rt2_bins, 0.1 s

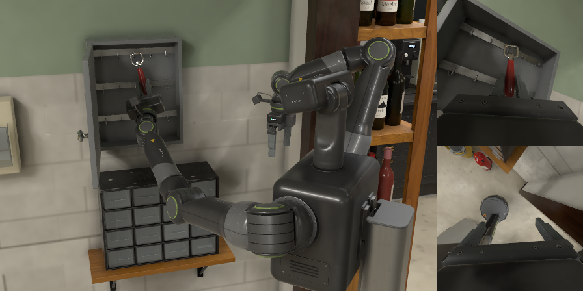R 311 -323 1389, 0 0 -100, 0 -100 0, 110. L 740 -199 1569, 52 -66 54, -85 -47 25, 22. Camera -298 1191 1962, 45 -83 -33, -88 -48 0

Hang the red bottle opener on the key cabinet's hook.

0 128 128 128 128 128 128 0 130 126 128 128 128 128 254
